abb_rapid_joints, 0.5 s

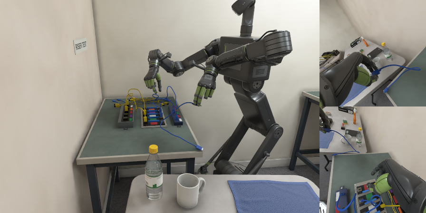R joints 58 21 -39 83 66 -79 10, 563 -46 210, -20 26 -94, 80 60 0, 15, tips 15 25 124, 15 69 125, 7 43 74, -10 40 66, -22 40 59. L joints 111 46 -121 126 -134 98 -43, 491 264 229, 33 10 -94, -58 -76 -28, 12, tips 15 -31 124, 24 -59 125, 7 -59 125, -10 -42 56, -22 -42 51. Torso joints 455. Base. Camera 983 1047 553, -34 -87 -35, -93 37 -1
T_ROB_R: MoveAbsJ [57.8,21.3,-39.2,82.8,65.8,-79.3,9.6], vmax, fine, tool0;
T_ROB_R: g_MoveTo 15.4;
T_ROB_R: Set_thumb [15.2,25.5,124.2];
T_ROB_R: Set_index [15.3,68.6,125.3];
T_ROB_R: Set_middle [6.5,43.2,74.4];
T_ROB_R: Set_ring [-10.0,40.4,66.3];
T_ROB_R: Set_little [-21.6,39.6,59.1];
T_ROB_L: MoveAbsJ [110.5,45.6,-120.8,125.6,-134.5,98.1,-43.3], vmax, fine, tool0;
T_ROB_L: g_MoveTo 12.4;
T_ROB_L: Set_thumb [14.8,-31.4,124.4];
T_ROB_L: Set_index [23.9,-59.1,125.1];
T_ROB_L: Set_middle [6.5,-58.6,125.0];
T_ROB_L: Set_ring [-10.4,-42.2,56.2];
T_ROB_L: Set_little [-21.9,-41.7,50.6];
Set_torso [454.9];
Set_base [0.0,0.0,0.0];

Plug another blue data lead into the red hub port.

T_ROB_R: MoveAbsJ [53.3,24.0,-38.7,94.7,61.1,-80.0,23.5], vmax, fine, tool0;
T_ROB_R: g_MoveTo 15.5;
T_ROB_R: Set_thumb [15.3,25.7,124.2];
T_ROB_R: Set_index [15.2,68.2,125.2];
T_ROB_R: Set_middle [6.5,43.3,74.6];
T_ROB_R: Set_ring [-10.0,40.6,65.9];
T_ROB_R: Set_little [-21.3,39.7,59.2];
T_ROB_L: MoveAbsJ [127.1,64.3,-120.0,135.4,-143.4,88.8,-67.5], vmax, fine, tool0;
T_ROB_L: g_MoveTo 0.0;
T_ROB_L: Set_thumb [16.2,-44.4,120.8];
T_ROB_L: Set_index [22.8,-53.2,123.1];
T_ROB_L: Set_middle [5.7,-51.6,122.5];
T_ROB_L: Set_ring [-10.2,-42.1,56.4];
T_ROB_L: Set_little [-21.4,-41.3,51.4];
Set_base [0.0,0.1,0.0];
